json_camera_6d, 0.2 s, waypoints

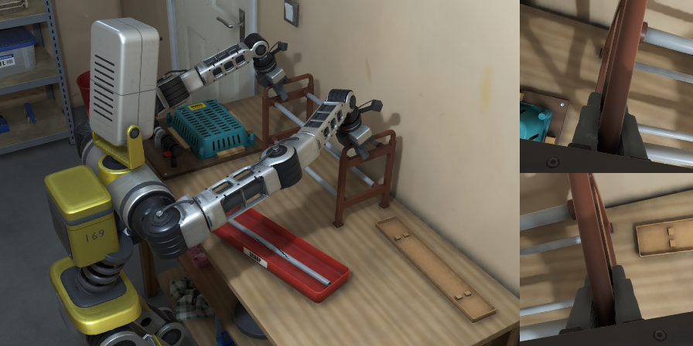R 283 -56 1804, 37 60 71, 52 50 -69, 14. L 70 -250 2082, 39 62 68, 53 46 -72, 14. Base. Camera 1200, 0 -83 -56
{"right": {"position": [0.283, -0.056, 1.804], "rotation": [0.770, -0.623, 0.135, 0.522, 0.496, -0.694], "gripper": 0.014}, "left": {"position": [0.070, -0.250, 2.082], "rotation": [0.756, -0.637, 0.150, 0.526, 0.455, -0.718], "gripper": 0.014}, "base": [0.000, 0.000, 0.000]}

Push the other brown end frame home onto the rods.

{"right": {"position": [0.280, -0.058, 1.806], "rotation": [0.770, -0.624, 0.133, 0.522, 0.497, -0.693], "gripper": 0.000}, "left": {"position": [0.070, -0.245, 2.086], "rotation": [0.755, -0.638, 0.149, 0.526, 0.455, -0.718], "gripper": 0.000}, "base": [0.000, 0.000, 0.000]}
